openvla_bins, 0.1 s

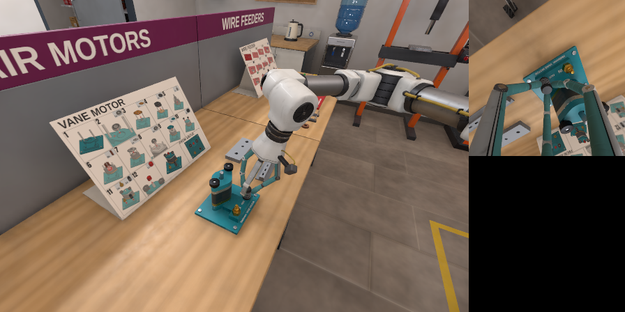R 37 97 640, -30 72 63, -95 -23 -20, 22, tips 0 -19 199, 15 8 199, -14 9 199. Base. Camera 1377, 4 -79 -61

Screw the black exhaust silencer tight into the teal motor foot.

128 128 128 114 161 156 11 128 127 129 129 129 129 126 129 129 128 128 128
